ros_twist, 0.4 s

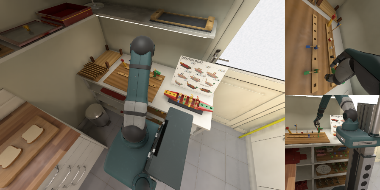R 230 -570 971, -29 -6 -96, 63 -76 -15, 15, tips 15 26 124, 15 68 126, 6 44 74. Base. Head -65 55. Camera -28 107 1671, 24 -52 -82, -91 -42 0

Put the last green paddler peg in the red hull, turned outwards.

twist: {linear: {x: 0.000, y: 0.000, z: 0.000}, angular: {x: 0.00, y: 0.00, z: 0.00}}
gripper: {position: 0.015}
thumb: {thumb_x: 0.000, thumb_y: 0.000, thumb_z: 0.000}
index: {index_x: 0.000, index_y: 0.000, index_z: 0.000}
middle: {middle_x: 0.000, middle_y: 0.000, middle_z: 0.000}
cmd_vel: {linear: {x: 0.016, y: 0.000}, angular: {z: 0.002}}
head: {pan: 0.00, tilt: 0.00}
